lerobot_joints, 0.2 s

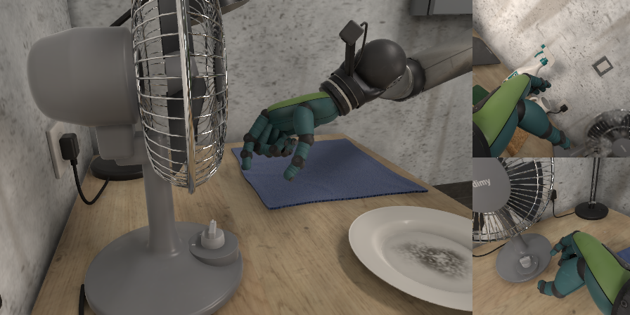R joints 56 22 -65 99 17 -71 112, 637 24 123, 33 59 -73, 87 -49 0, 35, tips 15 12 124, 15 81 125, 6 43 74, -10 40 66, -22 39 60. L joints -22 18 26 134 29 -23 87, 461 367 212, 85 -52 4, -52 -85 -7, 96, tips 15 12 123, 21 -106 124, 4 -106 125, -13 -107 122, -28 -104 102. Camera 647 498 325, 7 -93 -37, -100 -7 -1
{"right_j1.pos": 56.5, "right_j2.pos": 21.8, "right_j3.pos": -64.9, "right_j4.pos": 98.9, "right_j5.pos": 16.7, "right_j6.pos": -71.3, "right_j7.pos": 112.4, "right_grip.pos": 37, "right_thumb_x.pos": 15.2, "right_thumb_y.pos": 11.9, "right_thumb_z.pos": 124.3, "right_index_x.pos": 14.6, "right_index_y.pos": 81.0, "right_index_z.pos": 125.4, "right_middle_x.pos": 6.3, "right_middle_y.pos": 43.4, "right_middle_z.pos": 74.3, "right_ring_x.pos": -9.8, "right_ring_y.pos": 40.3, "right_ring_z.pos": 65.9, "right_little_x.pos": -21.5, "right_little_y.pos": 39.1, "right_little_z.pos": 59.5, "left_j1.pos": -21.9, "left_j2.pos": 17.7, "left_j3.pos": 26.1, "left_j4.pos": 133.8, "left_j5.pos": 29.1, "left_j6.pos": -23.2, "left_j7.pos": 87.3, "left_grip.pos": 100, "left_thumb_x.pos": 15.0, "left_thumb_y.pos": 11.9, "left_thumb_z.pos": 123.1, "left_index_x.pos": 21.1, "left_index_y.pos": -105.6, "left_index_z.pos": 124.2, "left_middle_x.pos": 3.9, "left_middle_y.pos": -106.2, "left_middle_z.pos": 125.3, "left_ring_x.pos": -12.6, "left_ring_y.pos": -106.9, "left_ring_z.pos": 121.5, "left_little_x.pos": -28.1, "left_little_y.pos": -104.4, "left_little_z.pos": 102.2}

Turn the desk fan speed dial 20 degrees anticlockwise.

{"done": true}
